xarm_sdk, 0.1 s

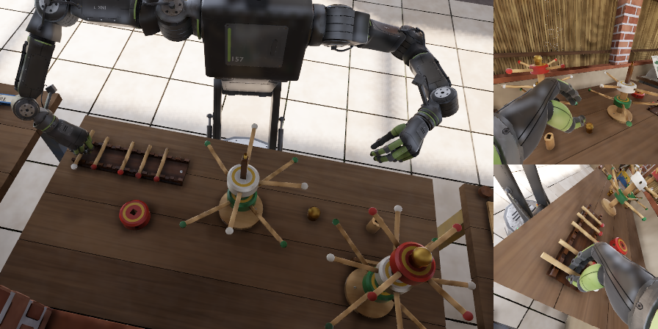R 219 -548 36, 0 -4 -100, 17 99 -4, 7, tips 15 36 125, 24 58 126, 6 58 125, -10 41 58, -21 40 53. L 335 339 263, 11 -73 -68, -90 22 -38, 30, tips 15 -24 125, 24 -69 126, 6 -69 125, -10 -40 66, -21 -39 60. Base. Camera 893 -44 1073, -52 3 -85, -2 100 5
right.set_servo_cartesian([219.0, -547.6, 36.1, -177.5, 0.2, 170.4])
right.set_gripper_position(63)
right.move_thumb(14.6, 36.2, 124.5)
right.move_index(23.6, 58.3, 125.8)
right.move_middle(5.7, 58.4, 124.9)
right.move_ring(-9.9, 41.0, 58.3)
right.move_little(-21.4, 40.0, 53.0)
left.set_servo_cartesian([334.6, 338.6, 262.6, -150.5, -38.8, -123.1])
left.set_gripper_position(269)
left.move_thumb(15.1, -24.0, 124.6)
left.move_index(23.6, -69.4, 125.6)
left.move_middle(6.1, -69.4, 125.1)
left.move_ring(-9.6, -40.2, 66.3)
left.move_little(-20.8, -39.3, 59.5)
base.move(0.0, 0.0, 0.0)

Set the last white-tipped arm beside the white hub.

right.set_servo_cartesian([222.2, -545.2, 58.3, -177.1, 0.1, 169.9])
right.set_gripper_position(0)
right.move_thumb(15.8, 49.9, 120.4)
right.move_index(22.0, 51.3, 123.4)
right.move_middle(6.1, 52.7, 122.5)
right.move_ring(-10.0, 41.4, 57.6)
right.move_little(-21.4, 40.9, 51.5)
left.set_servo_cartesian([334.4, 338.8, 262.6, -150.6, -38.8, -123.1])
left.set_gripper_position(268)
left.move_thumb(15.1, -24.1, 124.6)
left.move_index(23.5, -69.0, 125.7)
left.move_middle(6.1, -69.2, 125.1)
left.move_ring(-10.5, -40.3, 65.9)
left.move_little(-21.2, -38.7, 58.8)
base.move(-0.1, 0.0, 0.0)
